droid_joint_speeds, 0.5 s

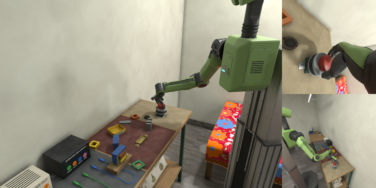R joints -4 41 83 -89 64, 316 -549 86, -41 -10 -91, 28 -96 -3, 66, tips 16 6 125, 24 87 125, 6 87 126, -10 40 63. Torso joints 834. Camera 623 892 816, -9 -91 -40, -99 11 -1

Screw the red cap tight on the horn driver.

[-0.83, 0.41, 0.42, 1.34, -0.73, 0.32, 0.000, 0.000, 0.000, 0.000, 0.000, 0.000, 0.000, 0.000, 0.000, 0.000, 0.000, 0.003, 0.000]
